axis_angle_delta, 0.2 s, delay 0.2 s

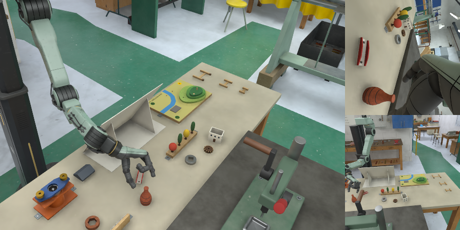R 132 -740 122, -1 -64 -77, 100 -2 0, 50, tips 20 8 149, 19 104 150, 8 52 89, -13 48 79. Base. Camera -378 -1410 1121, 54 57 -62, 76 -64 8

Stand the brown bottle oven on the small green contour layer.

position: -0.1 -1.7 -3.5; rotation: -0.92 -0.35 -0.19 0.1; gripper: 2.7; thumb: 0.0 1.6 0.0; index: 0.0 -1.8 0.0; middle: 0.0 0.0 0.0; ring: 0.0 0.0 0.0
base: 0.0 0.0 0.0
